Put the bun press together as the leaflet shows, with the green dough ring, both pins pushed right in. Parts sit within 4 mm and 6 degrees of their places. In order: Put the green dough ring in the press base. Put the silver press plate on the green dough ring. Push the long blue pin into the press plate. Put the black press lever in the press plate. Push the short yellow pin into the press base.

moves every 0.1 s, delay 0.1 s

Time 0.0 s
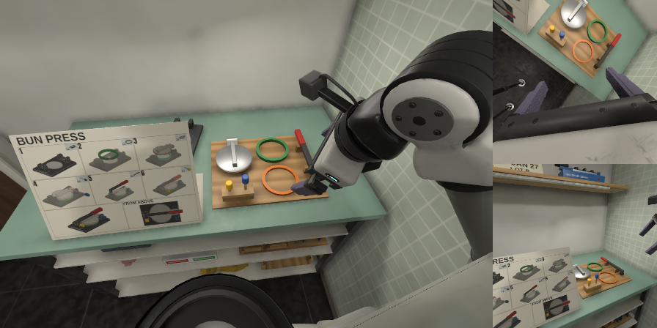C549 R529575319487587548553465578110e583591254

hold
B505498500
B517493500
B530486500
B539482500
B538483500
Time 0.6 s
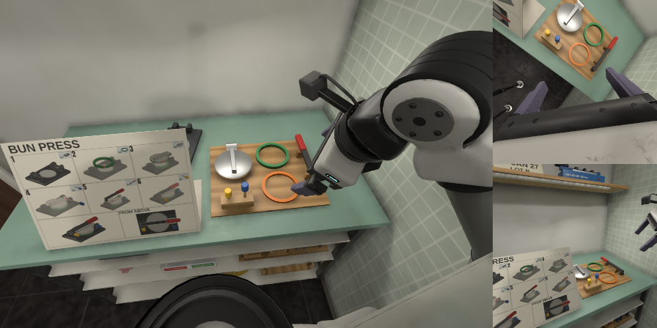C549 R529575319487587548553465578110e583591252

B528488500
B512495500
hold
hold
hold
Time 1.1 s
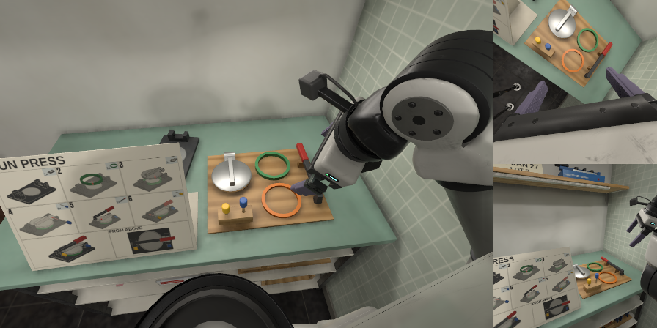C549 R529575319487587548553465578110e583591254

hold
hold
hold
hold
hold
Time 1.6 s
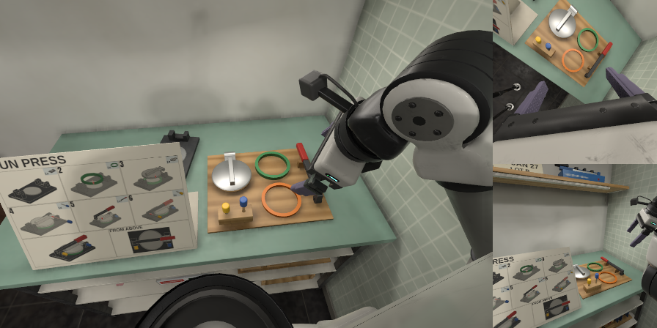C549 R529575319487587548553465578110e583591254

R500501502501495497460e501496493
R501503505502489493460e501491488
R501505508503482488460e501488487
R502507511504476484500e501490488
R502508513504472482460e501493493
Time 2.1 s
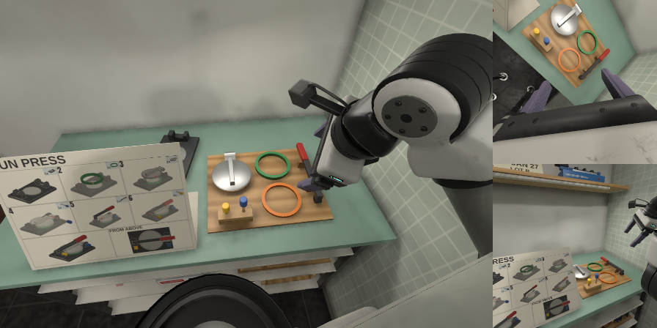C549 R529576322488587548531457585087e584588250

R502509514504471480460e501494497
R501509515504470480460e501496501
R501509514504469480500e500495500
R502509514504469480500e500496499
R502510514503470479500e501495500
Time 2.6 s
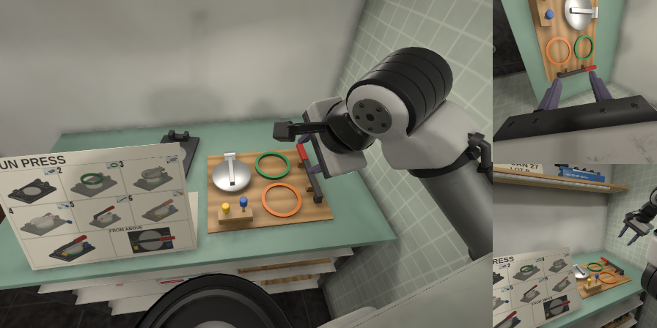C549 R530581329493587549465452581045e584585249

R502510514502470479500e501497504
R502510515502469479500e500502509
R502510514502469479500e500506510
R502511514502470479500e500505508
R502511514501470479500
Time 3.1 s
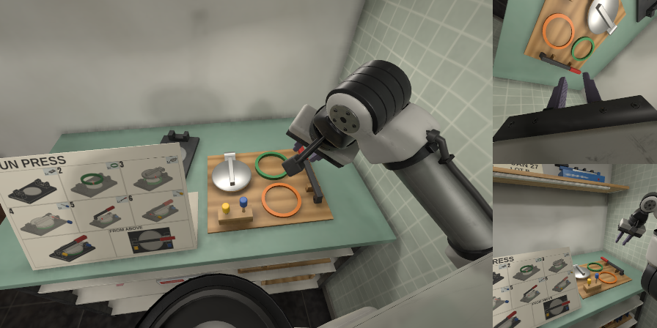C549 R531587337498587550414473543030e584585252

R502511514501469479500
R502511514500469479500
R501511515500470479500e500501508
R501512515500470479500e500497505
R502512514500470479500
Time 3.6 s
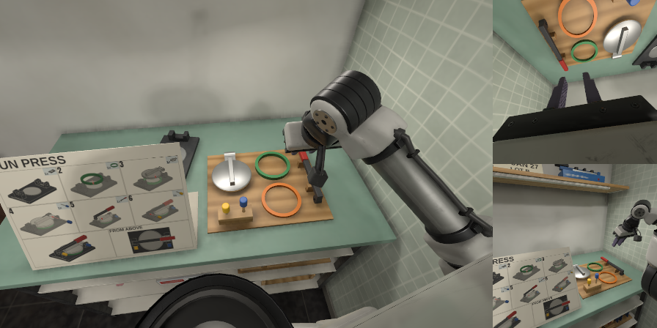C549 R531593345502586551401510487030e584586257

R502512514499470479500
R502513514499470479500
R502513514498470478500e501496504
R502513515498470478500e500492505
R502514515498470479500e500493504
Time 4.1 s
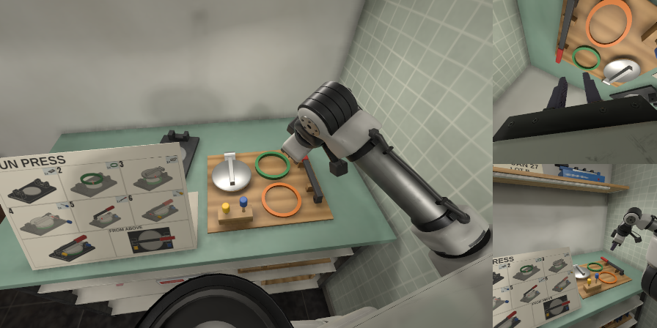C549 R532600352507585552434543438030e584585259

R502515515497470479500
R502515514497470478500
R502515514497470478500e499502508
R502516515497470479500
R502518515496470479500
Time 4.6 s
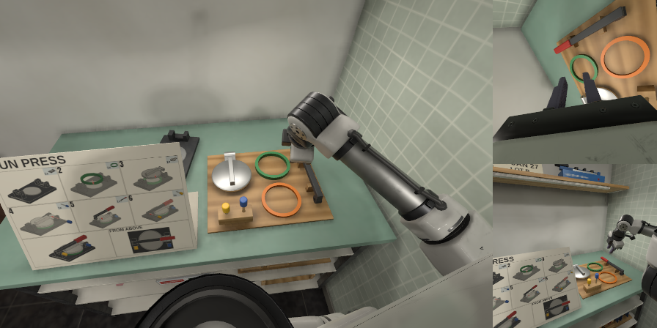C549 R533608361511584553497553415030e583583263

R503518515496470478500
R502519515495470478500
R502521516495471478500e499487510
R502523516495471478500e498487511
R503526516495471478500e497490512
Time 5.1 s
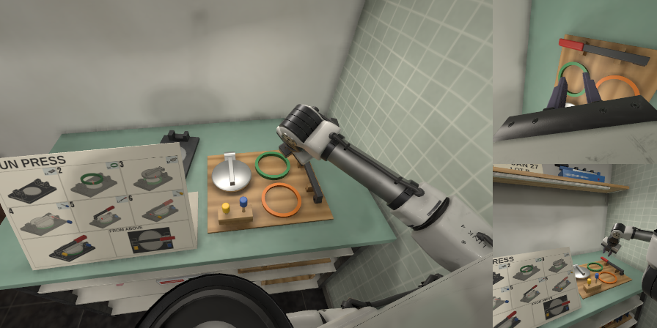C549 R534619369516583553561534428030e583579268

R503530516494471479500e497494513
R503536515494475481500e496498515
R503537514496479484500e496501514
R502531509498487490500
R501520505499494496500
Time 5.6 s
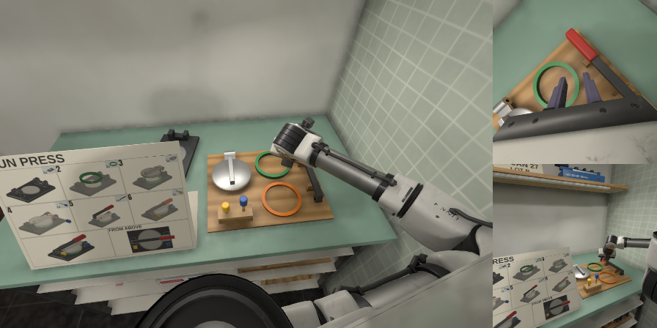C549 R536636377520582554593502463030e581575275

R501511501
hold
hold
R499500500
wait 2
R499505501
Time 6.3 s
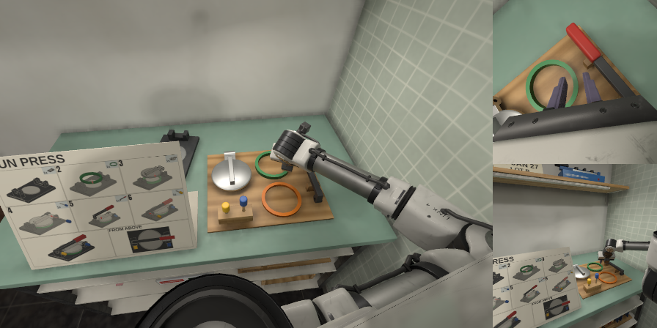C549 R536640378519582554594500466030e581577276

R498510502
R498515503500500501500
R500517503
R500515502
R500511501
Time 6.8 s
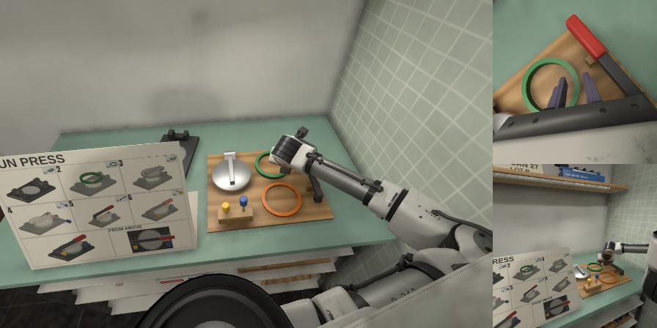C549 R535645379519582554594501466030e580581278

R500506500
hold
hold
R500500500499500500470
hold
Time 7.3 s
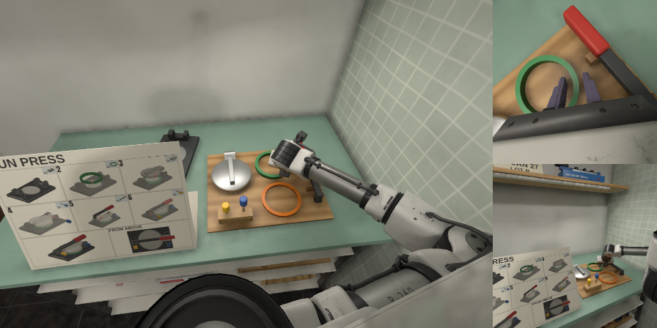C549 R535648379519582554594501466030e580583278

hold
hold
hold
hold
R500500500
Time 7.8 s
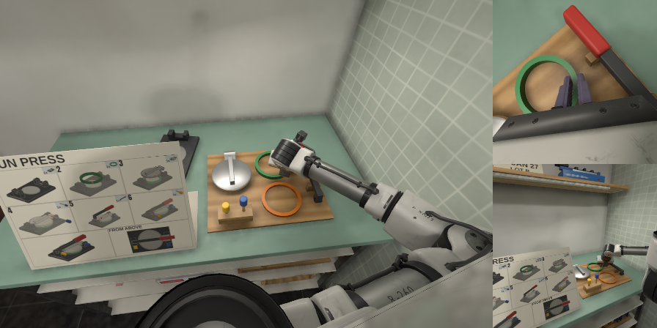C549 R535648379519583553594501466010e580583278

hold
R500498500
R500492500
R500485500
R500482500
R500484500
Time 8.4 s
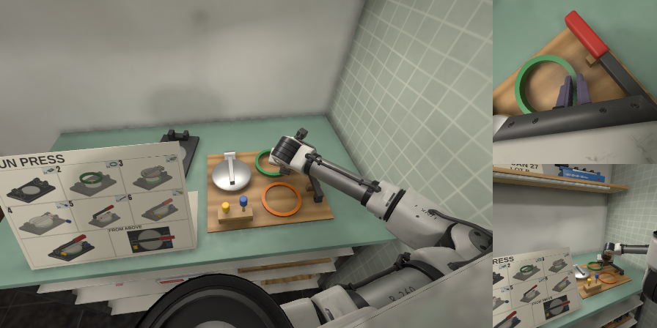C549 R535645379519583553594501466009e580581278

R500490500
hold
hold
hold
R498492502
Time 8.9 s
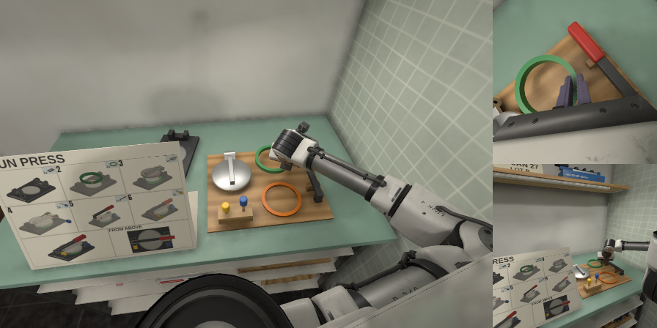C549 R535641379519583553594501466009e580578278

R494483505500498500500
R484476513499494500500
R473475520497491500500
R463477525497488500500
R456482526497485501500
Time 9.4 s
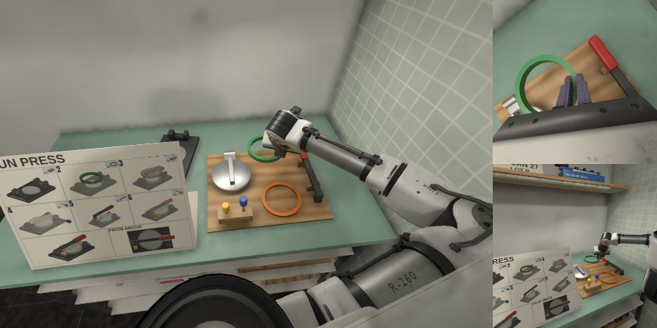C549 R527631385514584552597500475009e578573284

R452486525498484501500
R450489524499484500500e480493534
R449493522499483500500
R448496520499482501500
R446499517500482501500
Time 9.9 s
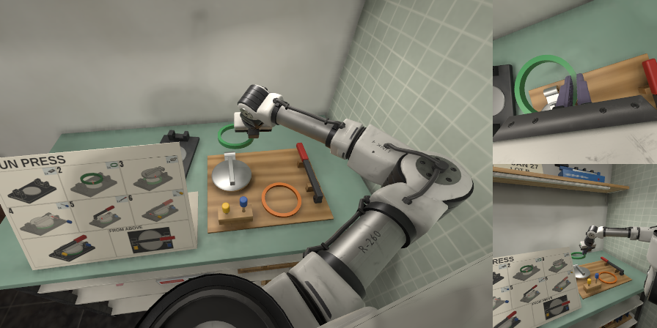C549 R501626398498586551600499505009e567570303

R445499515501483501500
R445501512501483501500e475504527
R445504509501483501500e476504524
R445507507502483501500e475508523
R444510505503484501500e475510521
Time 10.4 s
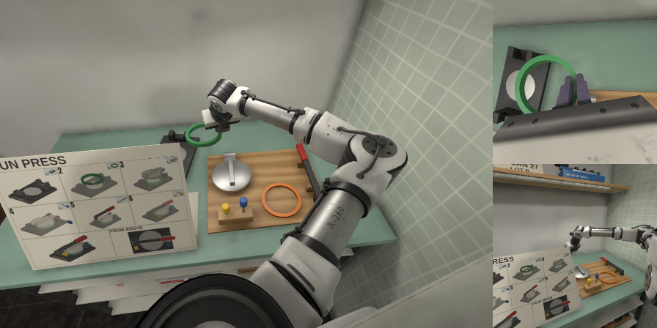C549 R471627404480586548593501537009e554573318

R446513502503484501500
R448517499504485501500
R455522497504487501500
R465525496503490501500
R479523497502494501500
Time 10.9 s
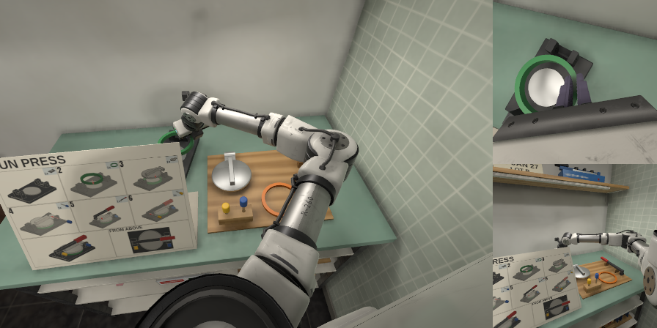C549 R444636404467583546580499560009e541580328

R490518498
R497509499500499501500
hold
hold
hold
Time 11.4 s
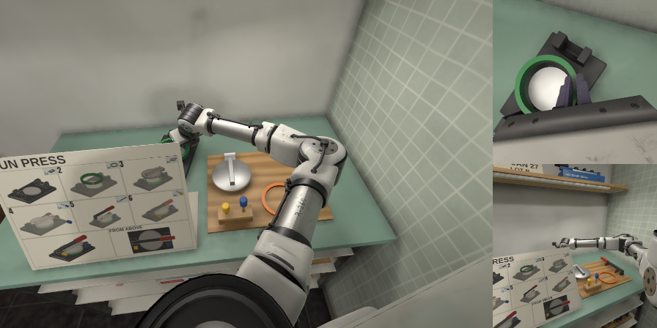C549 R440642404464582545577499564009e538586329

R500501500
R500503498499500500500
R499505497
R499505497499500500500
R499505498
R500506500
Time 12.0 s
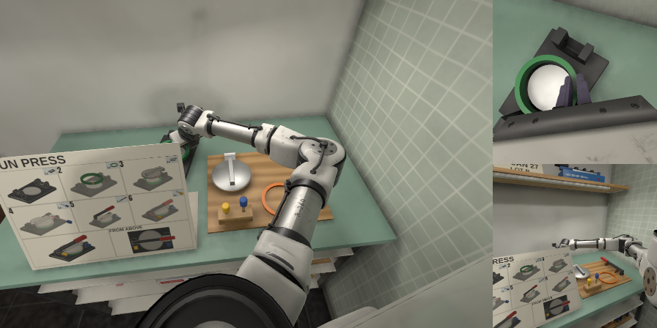C549 R440644402464582544577500564009e538586329

R500506500
R500505500e500500500
R500504500e500499500
hold
hold
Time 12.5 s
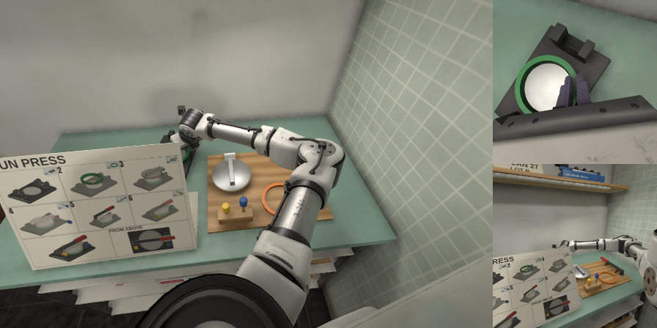C549 R440647403463582544577500564009e538587329

hold
R500500500500500500500
hold
hold
hold
R500501500500500500516
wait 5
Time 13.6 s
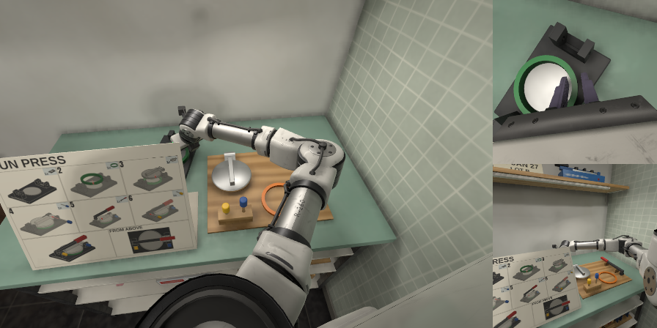C549 R440647402463582544577500564025e538587329

R500496500
R501488498
R506480494500501500519
R515473488498504499500
R525472482496508499500
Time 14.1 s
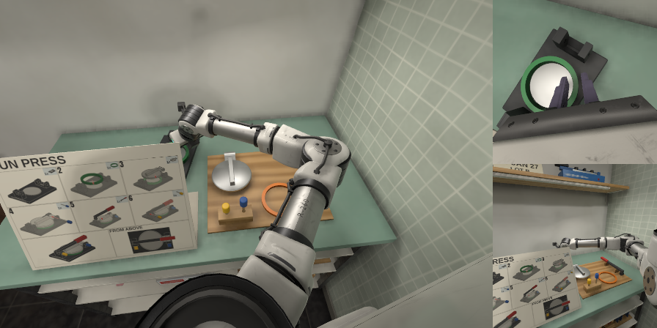C549 R442641401464582544578500563025e540585328

R534475477495511499500
R541481472494514498500
R544485470494516498500e528479477
R546489469494517498500
R547493470494518498500
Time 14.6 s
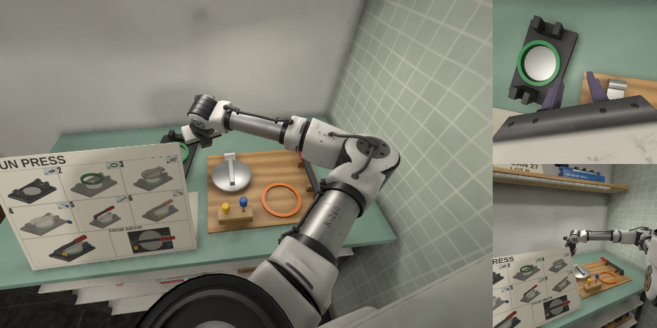C549 R462629387477587544591503542044e553575319

R546498471495518498500
R543504473496517498500
R535509478496514498500e518495478
R522513487497509498500
R511513495499504499500
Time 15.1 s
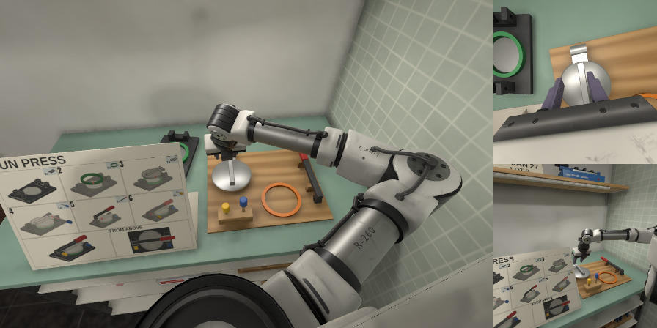C549 R483630374492591542599502514044e566571305

hold
R501502499
hold
hold
R501506500
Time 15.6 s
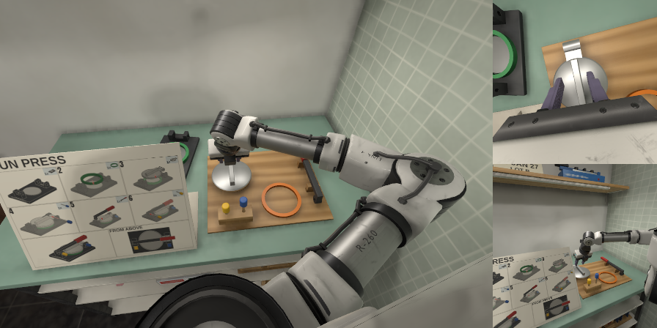C549 R485633373494591542599501512044e567572303

R501513500
R501519500499501499500
R501523500
R501520501
R501514501
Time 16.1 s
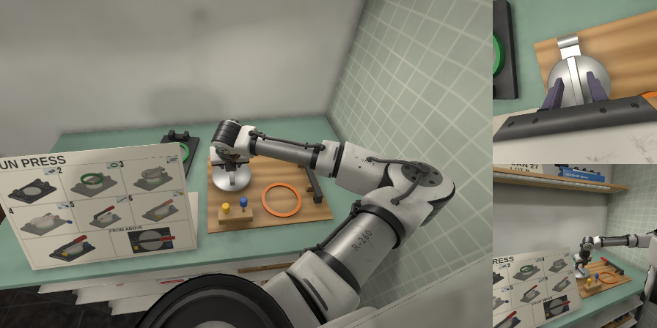C549 R485642373495591541599501512044e567576304

R500507500
hold
hold
R500499500500500500460
R500499500500500500460
R500500500500500500460
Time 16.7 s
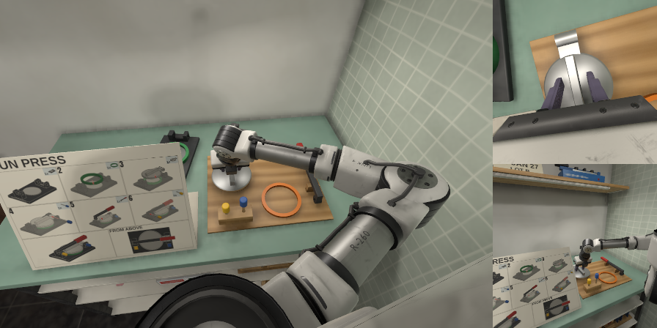C549 R485644373495591541599501512044e567578304

hold
hold
R500500501500500500466
hold
hold
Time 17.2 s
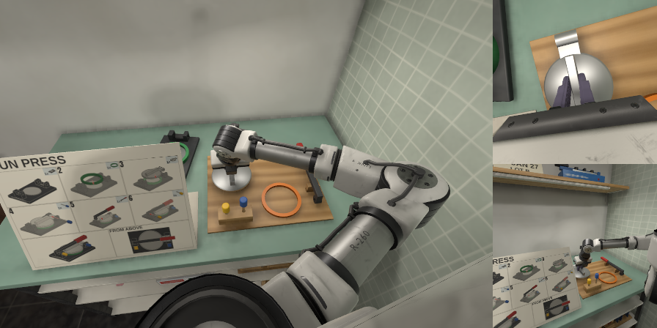C549 R485644373495591541599501512016e567578305

R500498500
R500492500
R500484500
R500480500
R500481499
R500487499
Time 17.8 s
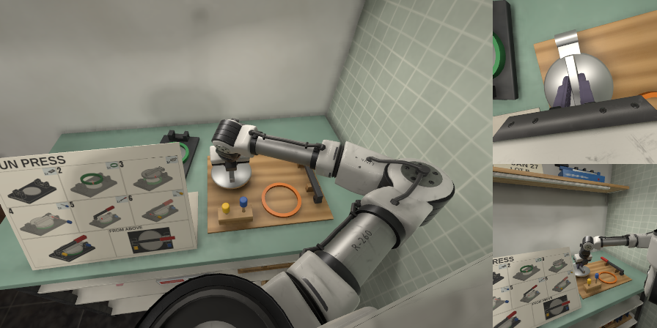C549 R485639373495591541599501512016e567575304

hold
hold
hold
R496492501
R492485503500501500500
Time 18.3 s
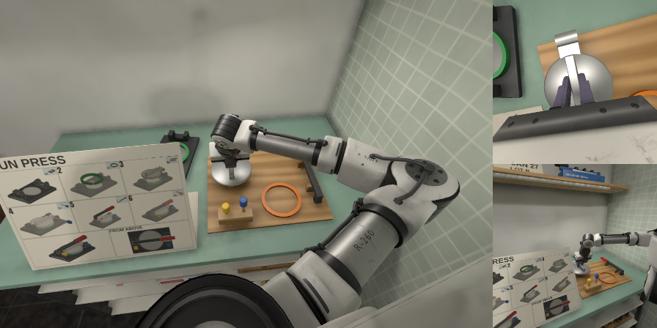C549 R485636373495591540599501512016e567574304

R482482508500502500500e485487517
R471482513500503500500
R461483516500504500500
R457486518500505500500
R456489519501505500500
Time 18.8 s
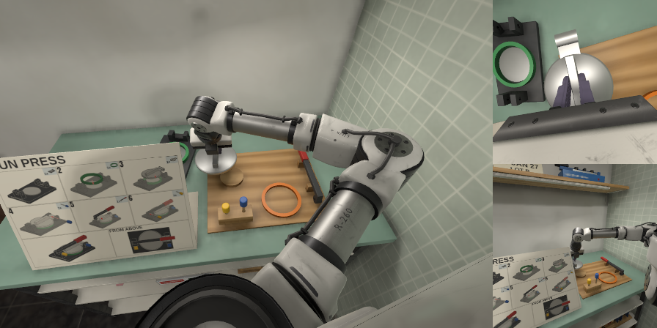C549 R471628379497592540600500506016e557569315

R455492519501504501500
R455495519501504501500e456497528
R455497519500505500500e453497526
R455499519500505500500e452500523
R456502518501504500500e454503519
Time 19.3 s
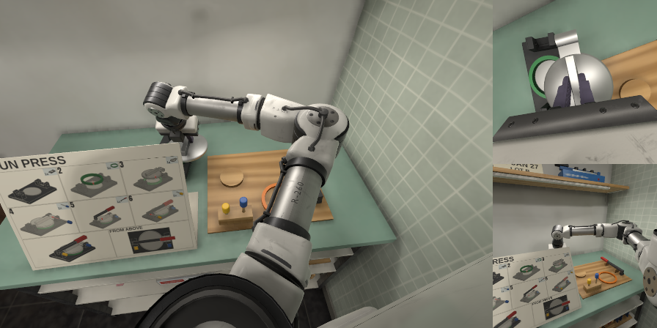C549 R447626390501592540600500497016e533568331

R461506517501504501500e458506515
R468509514501503501500e465508511
R479511509501502500500e478508506
R490510504e489507503
R498506501e497504501
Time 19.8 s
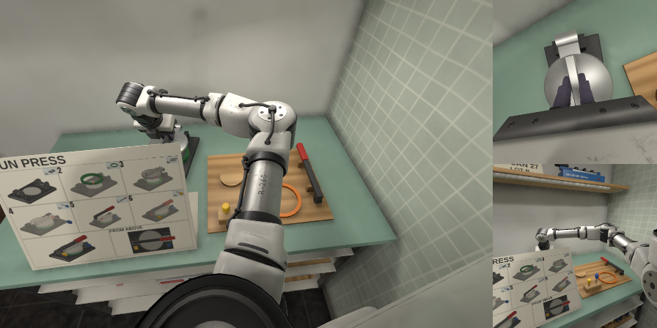C549 R430632397503591541600500491016e513571339

R500501500e500500500
Re500499500
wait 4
R501497500
hold
hold
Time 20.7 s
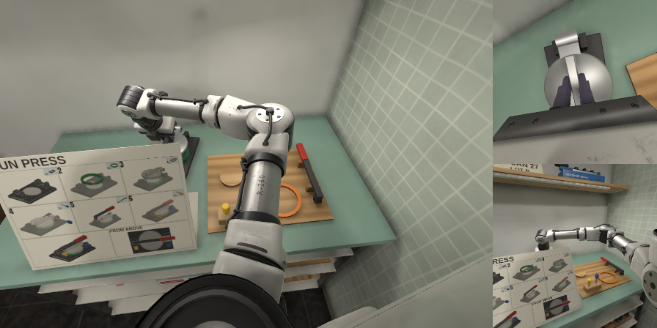C549 R430633397503591541600501491016e512573339

R500498499
hold
R500499499
R501501500
R501504500
R502504500
R501504500
R500503500
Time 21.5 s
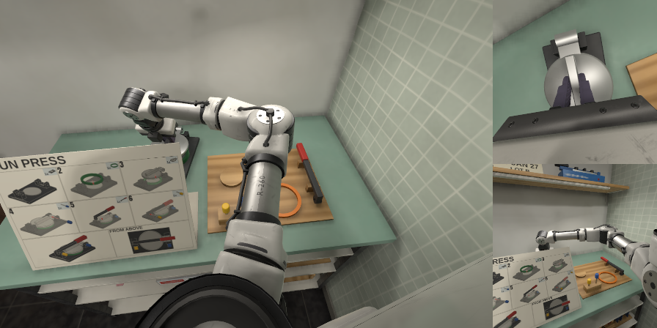C549 R430635397503591541600501491016e512574339

R500504499
R500504499
R500504499
R500503500
R500503500
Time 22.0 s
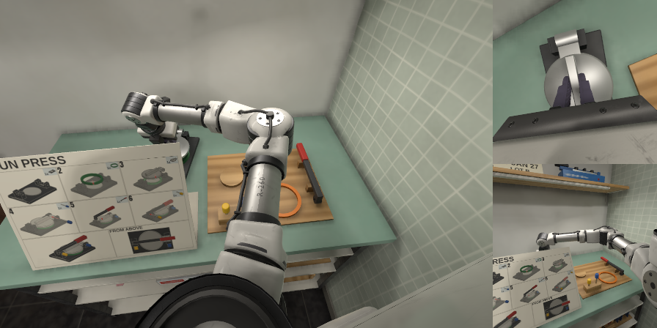C549 R430638397503591541600501491016e512575339

R500504499
R500504499
R500504499e500501500
R500504500e499498500
R500504500
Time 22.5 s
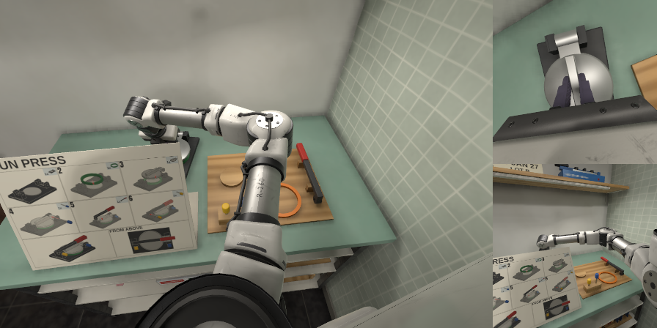C549 R430641397503591541600501491016e512577339

R500502500
R500500499
hold
R501500500
hold
R500501500500500501514
R500501500
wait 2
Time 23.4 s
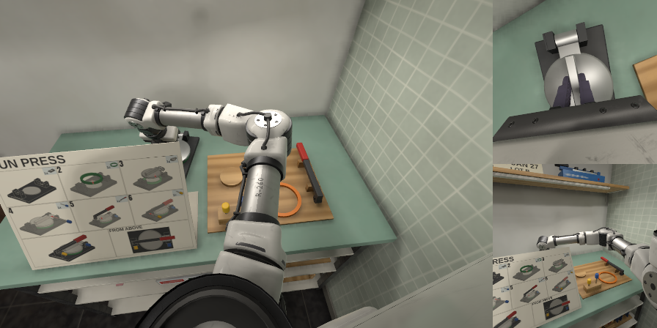C549 R430642397503591541600500491016e512576339

hold
hold
R500497500
R500489498
R503481496500502501516
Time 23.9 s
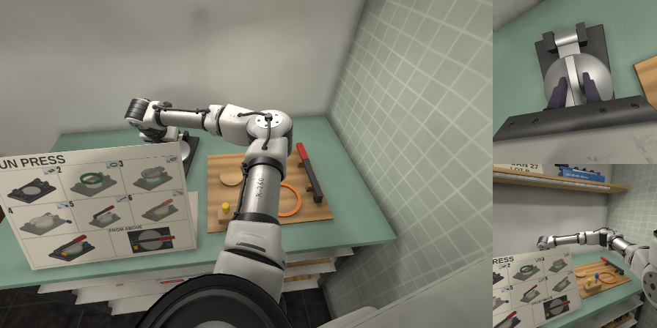C549 R430642397503591541600501491030e512576339

R514475491499506505500
R526475487498511510500
R538478483496517515500
R543483479495520518500e557504477
R545486476494522519500
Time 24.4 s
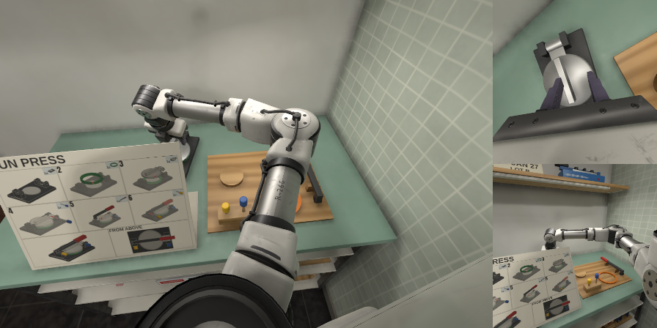C549 R440630392496592538596514476046e527574335

R545488473493522520500
R544489471492523520500
R543490469490523519500e550518458
R541491467489523519500e545518455
R540491465488523519500
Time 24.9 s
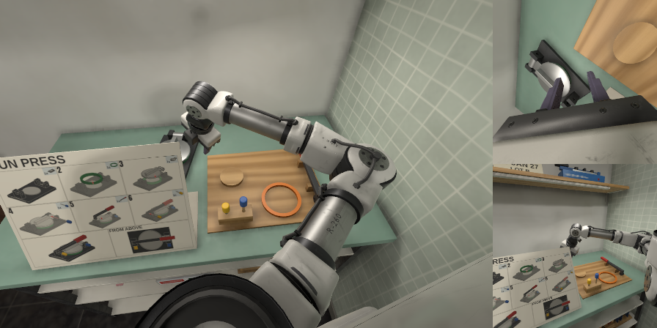C549 R464623377478592532568538437046e556582316

R539493463487523519500
R538493462486523518500
R536494459485523518500e526523443
R534495457484523518500e522520440
R531497455482522518500e516522439
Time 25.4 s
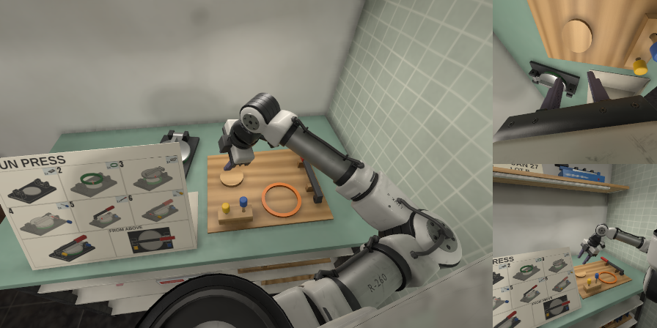C549 R485619358459588524521535409046e575595288

R528499455482521517500e510524439
R524502457483519515500e504522443
R518505461484516513500e500519449
R510508473489510509500
R503509485493505505500
